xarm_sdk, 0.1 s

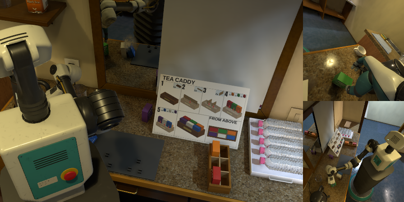R 528 -103 128, 0 0 -100, 14 99 0, 52, tips 15 13 124, 24 80 125, 6 81 125, -10 40 66, -22 39 60. Base. Camera -645 16 1230, 64 -35 -68, -45 -89 3
arm.set_servo_cartesian([528.1, -102.6, 127.7, -180.0, 0.1, 171.9])
arm.set_gripper_position(462)
arm.move_thumb(14.9, 13.3, 124.3)
arm.move_index(23.6, 80.3, 125.4)
arm.move_middle(6.2, 80.7, 125.3)
arm.move_ring(-10.0, 40.1, 66.4)
arm.move_little(-21.6, 38.9, 60.0)
base.move(0.0, 0.0, 0.0)

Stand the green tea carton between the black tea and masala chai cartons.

arm.set_servo_cartesian([527.7, -102.8, 122.5, -179.9, 0.1, 171.9])
arm.move_thumb(15.0, 13.0, 124.3)
arm.move_index(23.6, 81.2, 125.6)
arm.move_middle(6.1, 80.3, 125.3)
arm.move_ring(-9.8, 40.4, 65.6)
arm.move_little(-20.8, 38.8, 59.2)
base.move(-0.1, 0.0, 0.0)
